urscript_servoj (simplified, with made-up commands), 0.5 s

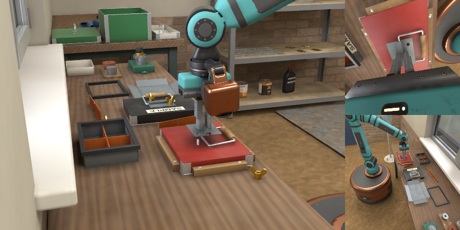R joints 38 -9 128 0 62 -108, 416 -283 71, 0 -1 -100, -94 35 0, 10. Camera 990 430 421, -53 -78 -34, -82 57 -1
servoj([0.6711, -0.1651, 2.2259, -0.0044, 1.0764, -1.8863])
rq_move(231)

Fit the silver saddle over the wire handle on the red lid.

servoj([0.6712, -0.1573, 2.2362, 0.0002, 1.0589, -1.8973])
rq_move(255)
